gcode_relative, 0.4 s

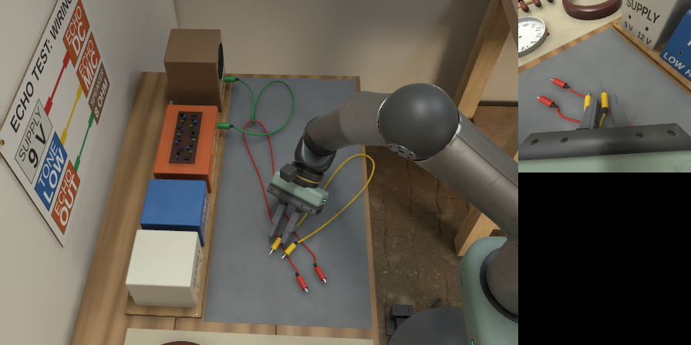R 505 -101 31, 36 61 -71, 86 -51 0, 19. Camera 490 458 1013, 5 -59 -81, -100 -6 -3

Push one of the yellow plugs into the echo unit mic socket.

G91 G1 X11.4 Y0.3 Z-6.8 A0.0 B0.0 C-0.3 S18.7
